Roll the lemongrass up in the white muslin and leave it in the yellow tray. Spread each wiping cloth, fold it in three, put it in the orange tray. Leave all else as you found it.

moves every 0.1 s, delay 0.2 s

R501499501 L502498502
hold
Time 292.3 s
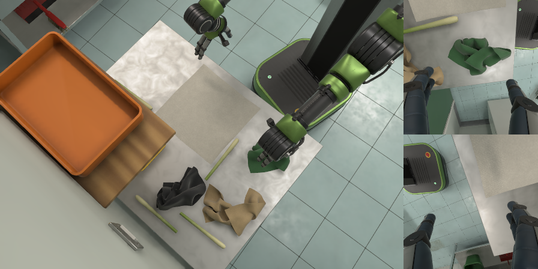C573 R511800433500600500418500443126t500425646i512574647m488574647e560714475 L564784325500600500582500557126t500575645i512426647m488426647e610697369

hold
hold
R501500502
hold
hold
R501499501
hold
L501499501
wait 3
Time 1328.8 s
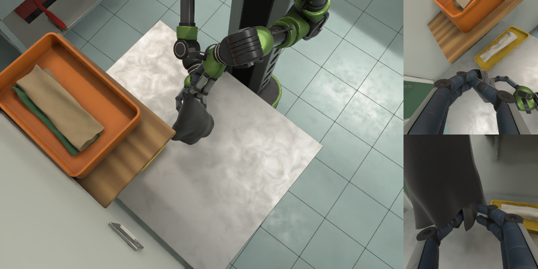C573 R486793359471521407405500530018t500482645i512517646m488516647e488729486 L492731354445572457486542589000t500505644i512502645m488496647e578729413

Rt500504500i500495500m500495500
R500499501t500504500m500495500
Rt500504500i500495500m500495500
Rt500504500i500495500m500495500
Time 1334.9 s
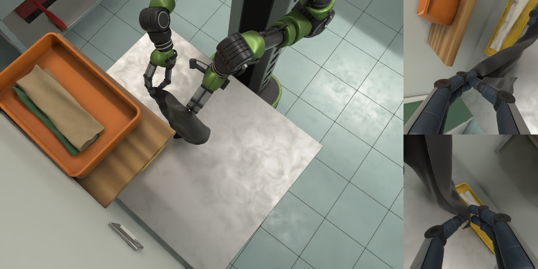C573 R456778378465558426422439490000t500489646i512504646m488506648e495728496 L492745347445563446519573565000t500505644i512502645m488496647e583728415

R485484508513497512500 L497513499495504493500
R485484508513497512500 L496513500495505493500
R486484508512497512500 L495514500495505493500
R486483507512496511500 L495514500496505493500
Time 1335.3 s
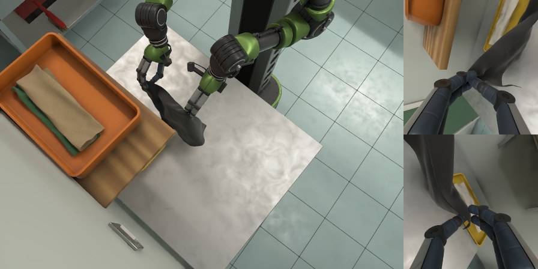C573 R450773381459563434432431476000t500489646i512504646m488506648e494728493 L490749346447564445529575559000t500505644i512502645m488496647e582728413

R487483507512496511500 L494514501496505493500
R488483507513496512500 L494514501497505493500
R489484506513496512500 L493515502497505493500
R489483505513497512500 L493515502497505492500
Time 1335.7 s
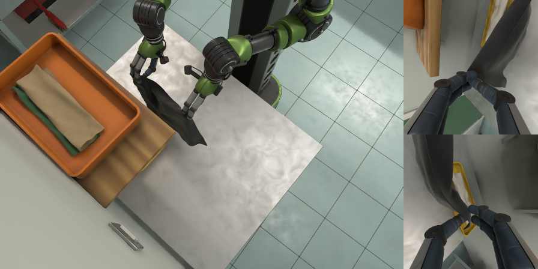C573 R445768384453566442443427462000t500489646i512504646m488506648e492729490 L488755346449566445538575553000t500505644i512502645m488496647e580729412

R490483505512497511500 L493514503497505492500
R492486504510497509500 L494511503498505493500
R494490504507498507500 L495508502499504495500
R497494503504499504500 L498504502500502497500
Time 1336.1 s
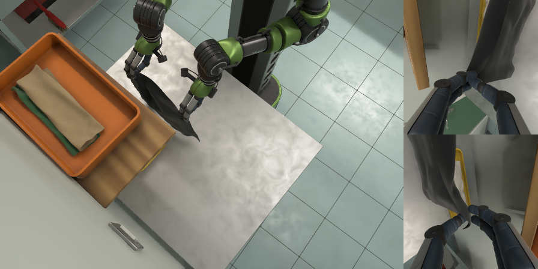C573 R441762385447568449454427450000t500489646i512504646m488506648e490729485 L486760346451568445548573548000t500505644i512502645m488496647e577729409

L499502501
hold
hold
L501499501
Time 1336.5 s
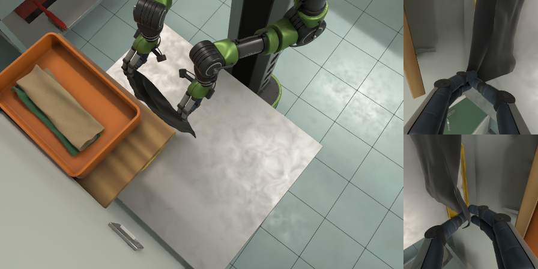C573 R440761386445568451457427447000t500489646i512504646m488506648e490729484 L485761347452570446551572547000t500505644i512502645m488496647e576729408

hold
hold
hold
hold
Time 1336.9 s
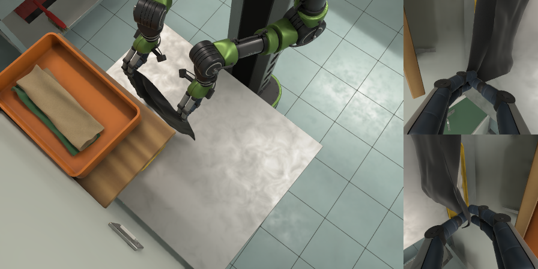C573 R440761386445568451457427447000t500489646i512504646m488506648e490729484 L485761347452570446551572548000t500505644i512502645m488496647e576729408

hold
hold
hold
hold
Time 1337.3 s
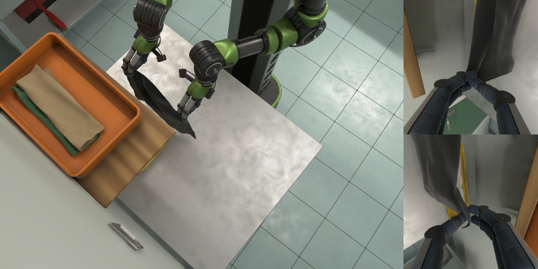C573 R440761386445568451457427447000t500489646i512504646m488506648e490729484 L485761347452570446551572548000t500505644i512502645m488496647e576729409

hold
hold
hold
hold
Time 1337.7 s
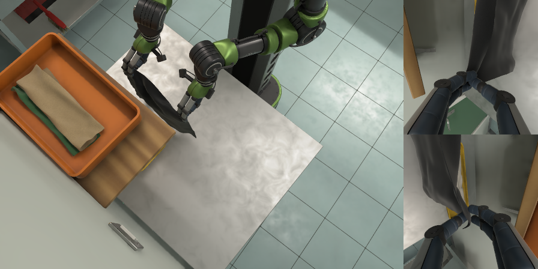C573 R440761386445568451457427447000t500489646i512504646m488506648e490729484 L485761347452570446551572548000t500505644i512502645m488496647e576729409

hold
hold
hold
hold
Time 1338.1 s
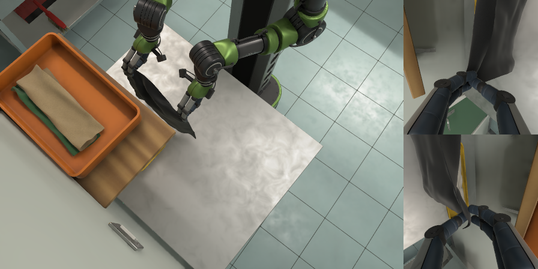C573 R440761386445568451457427447000t500489646i512504646m488506648e490729484 L485761347452570446551572548000t500505644i512502645m488496647e576729409

R501503501501500500500 L501503501
R500506501501500499500 L501507501501500500500
R500512502501500498500 L502512501
R500515502501501498500 L502515501502499499500
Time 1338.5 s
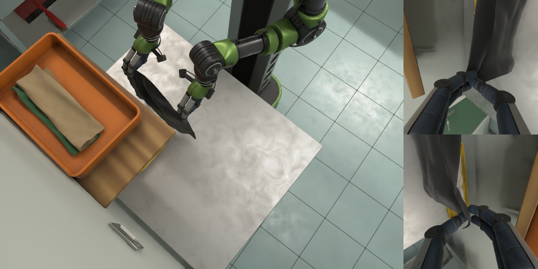C573 R440762386445568452457428446000t500489646i512504646m488506648e489729484 L485762347452570447551571548000t500505644i512502645m488496647e576729409

R502518503502501498500 L503518502
R503519504502501498500 L503519503502499499500
R506523508502500498500 L506523507502500499500
R510527512502500498500 L510527512502500499500
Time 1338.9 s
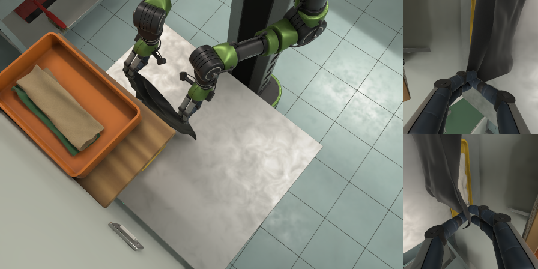C573 R441768387447571453455430445000t500489646i512504646m488506648e490729484 L486768347454571447551570550000t500505644i512502645m488496647e577729409

R515528517 L515528518
R518527521501500499500 L518527521501500499500
R520525524501500499500 L521525523501500499500
R521524524 L521525524
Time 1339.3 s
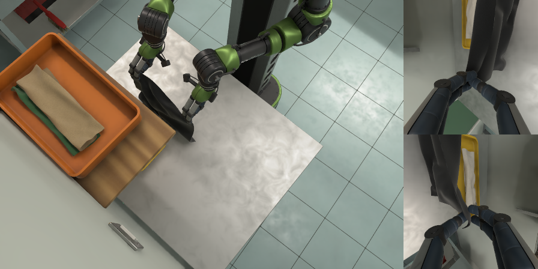C573 R445778391448572455453432444000t500489646i512504646m488506648e491729489 L490778352455573449552568551000t500505644i512502645m488496647e582729412

R521524524501500499500 L521525524501500499500
R520525524 L521525524
R520526524501499498500 L521525524
R520526523 L520525523501501500500
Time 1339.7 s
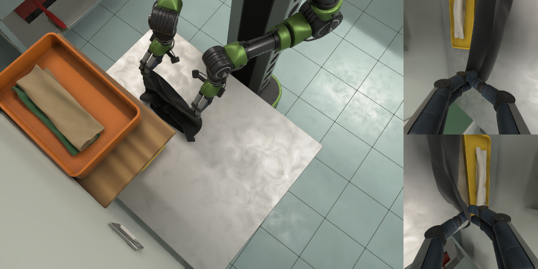C573 R452786400449573456453433443000t500489646i512504646m488506648e492727498 L497786360456574449553567552000t500505644i512502645m488496647e591727414

R520525523 L520526523
R520526523 L520526523501500499500
R520526523 L521526523501500499500
R520525523501500499500 L520525523
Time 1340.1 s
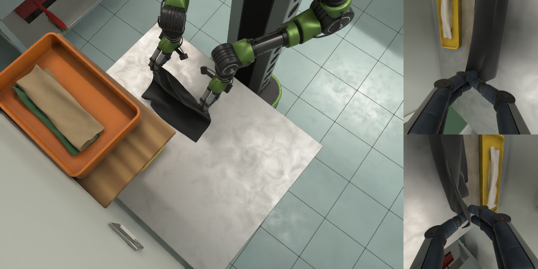C573 R459795407450574456452434443000t500489646i512504646m488506648e492726505 L504796368456575450553567552000t500505644i512502645m488496647e598725416

R520525523 L520525523
R519524522 L519524522501500500500
R518523521 L518522520
R516520519501500499500 L517520519501500499500
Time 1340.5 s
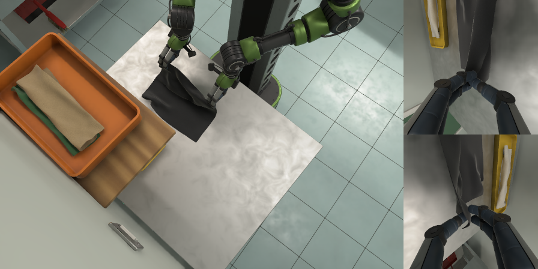C573 R466804415450575457452434442000t500489646i512504646m488506648e489724511 L511804375456575451554566553000t500505644i512502645m488496647e604723414

R515518518 L516518518
R514518517501500499500 L515518517501500499500
R513518516 L513517515
R512517513 L511517513
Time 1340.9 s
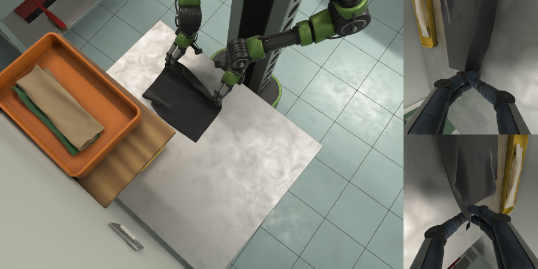C573 R471811422450576457451435442000t500489646i512504646m488506648e486723514 L516811382457576451554565553000t500505644i512502645m488496647e608721411

R510516511 L510517511501501500500
R508516509 L508516509
R506513507 L506513507
R504510505 L504509505
